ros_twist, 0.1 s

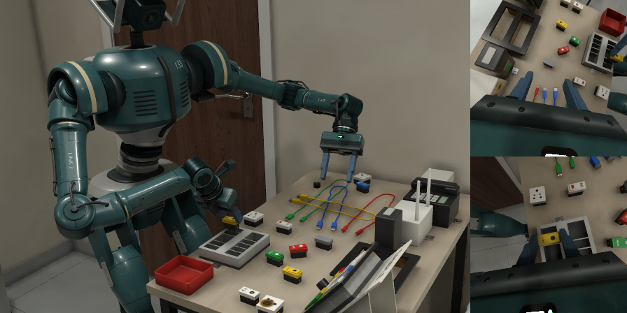R 296 56 84, -12 58 -81, 98 19 0, 43. L 476 287 170, 20 -57 -79, -94 -34 0, 60. Base. Camera 1262 -824 691, -69 65 -32, 70 71 -6

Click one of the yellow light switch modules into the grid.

right_twist: {linear: {x: 0.000, y: 0.000, z: 0.000}, angular: {x: 0.00, y: 0.00, z: 0.00}}
right_gripper: {position: 0.034}
left_twist: {linear: {x: 0.000, y: 0.000, z: 0.000}, angular: {x: 0.00, y: 0.00, z: 0.00}}
left_gripper: {position: 0.060}
cmd_vel: {linear: {x: 0.000, y: 0.000}, angular: {z: 0.00}}
